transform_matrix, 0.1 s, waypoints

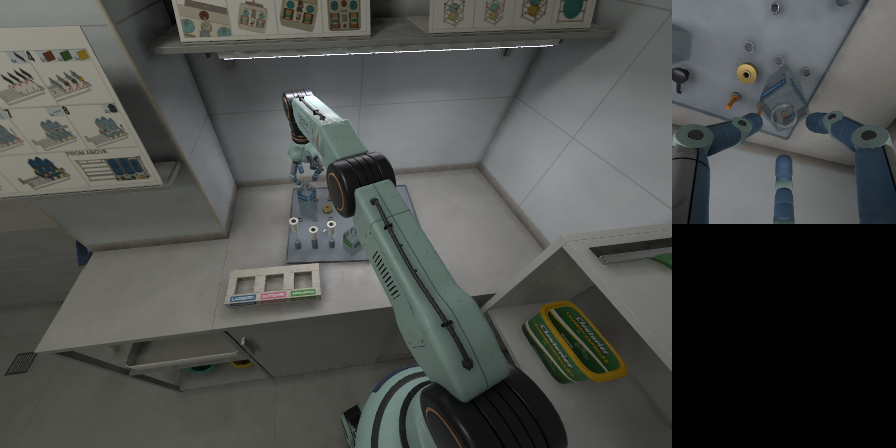R 720 29 1013, 9 1 -100, 43 90 5, 48, tips 0 -32 146, 28 16 146, -28 16 146. Base. Camera 41 181 1561, 61 -24 -76, -37 -93 0
matrix: -0.897 0.432 0.087 0.720 0.435 0.900 0.011 0.029 -0.074 0.048 -0.996 1.013; gripper: 0.048; thumb: 0.000 -0.032 0.146; index: 0.028 0.016 0.146; middle: -0.028 0.016 0.146
base: 0.000 0.000 0.000

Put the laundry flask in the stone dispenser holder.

matrix: -0.943 0.319 0.091 0.721 0.321 0.947 0.007 0.029 -0.084 0.036 -0.996 1.012; index: 0.028 0.016 0.147; middle: -0.027 0.016 0.147
